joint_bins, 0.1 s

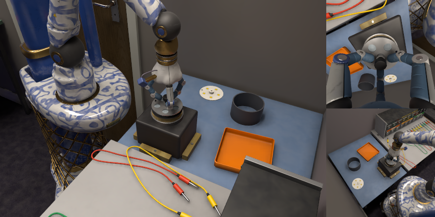R joints -25 9 0 121 0 51 -124, 386 154 934, 0 0 -100, -86 51 0, 32, tips 0 -24 132, 20 13 132, -21 11 132. Torso joints 475. Base. Camera 921 -311 1516, -58 49 -65, 65 76 -1

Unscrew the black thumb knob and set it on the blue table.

125 128 125 128 129 128 168 58 128 128 128 128 128 128 128 128 128 128 128 128 128
